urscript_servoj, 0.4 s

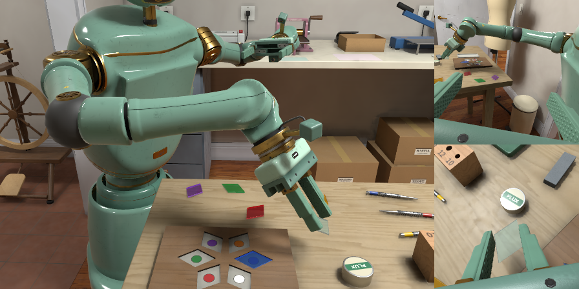R joints 108 35 -84 79 -141 77 24, 770 -208 72, 64 4 -77, 6 -100 1, 32. L joints -25 67 60 134 -40 70 -90, 372 245 216, 16 -98 -7, -98 -15 -11, 110. Torso joints 139. Camera 944 -684 425, -57 71 -42, 78 62 -1
servoj([1.8868, 0.6066, -1.4742, 1.3859, -2.4681, 1.3431, 0.4247]) # right
rq_move(180) # right
servoj([-0.4429, 1.1727, 1.0391, 2.3402, -0.6961, 1.2208, -1.5693]) # left
rq_move(0) # left
set_torso([0.139])

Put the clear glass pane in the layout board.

servoj([1.8375, 0.9081, -1.4274, 1.5840, -2.3591, 1.2698, 0.2827]) # right
rq_move(195) # right
servoj([-0.4432, 1.1737, 1.0389, 2.3401, -0.6965, 1.2200, -1.5687]) # left
